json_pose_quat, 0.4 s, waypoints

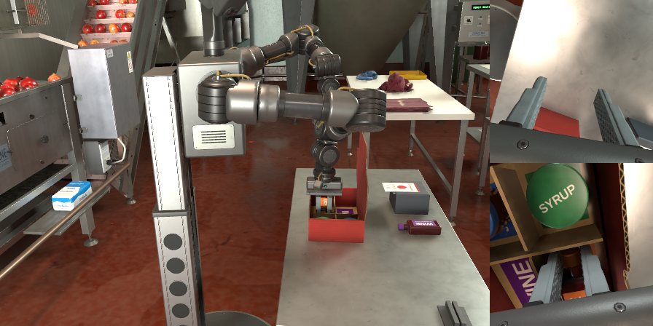R 379 -71 42, 0 0 -100, -99 16 0, 21. L 441 235 191, 0 -1 -100, 100 5 0, 55. Base. Camera 148 -1401 705, -1 94 -34, 100 0 -4
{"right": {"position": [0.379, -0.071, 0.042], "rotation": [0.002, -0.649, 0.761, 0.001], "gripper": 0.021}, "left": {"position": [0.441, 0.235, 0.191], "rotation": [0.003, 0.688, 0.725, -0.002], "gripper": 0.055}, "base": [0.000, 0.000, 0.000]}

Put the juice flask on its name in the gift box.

{"right": {"position": [0.378, -0.071, 0.028], "rotation": [0.005, -0.649, 0.761, 0.003], "gripper": 0.000}}
